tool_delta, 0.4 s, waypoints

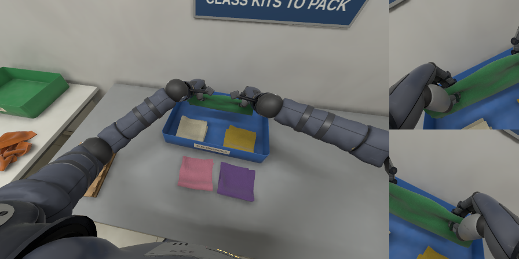R 198 469 504, -17 93 33, 24 -29 93, 0, tips 15 46 122, 21 58 125, 4 56 124, -13 52 120, -27 55 109. L 40 469 543, 30 93 22, -24 29 -93, 0, tips 16 -43 122, 21 -60 125, 4 -56 124, -13 -57 120, -28 -56 109. Base. Head 10 52. Camera 641, 0 79 61, 100 0 0

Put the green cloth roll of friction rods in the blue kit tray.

R499509504501500500500t502517492i499487495m500496498r500499500l500500500 L499491504498500500500t502482492i499513495m500504498r500499500l500500500 B500500500 E500500
